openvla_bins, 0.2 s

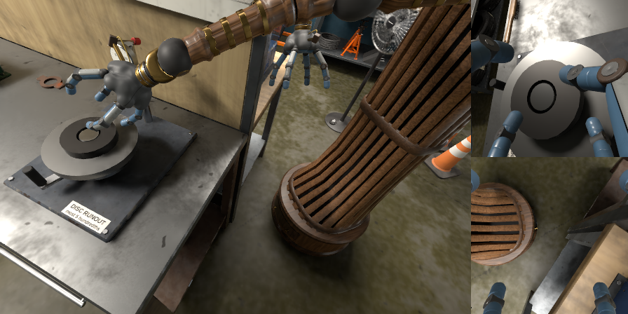R 240 -287 889, 0 93 36, -82 -21 53, 195, tips 0 -110 179, 109 0 179, 0 109 179, -109 0 179. L -384 -146 642, -87 30 39, -8 -86 50, 77, tips 0 30 179, 67 0 179, 0 -67 179, -91 1 182. Camera 1559, 9 -63 -77

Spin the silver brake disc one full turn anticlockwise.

129 128 128 128 128 128 255 128 128 128 128 128 128 128 128 128 128 128 128 136 132 105 120 139 122 101 128 128 128 128 128 128 128 128 128 119 126 126
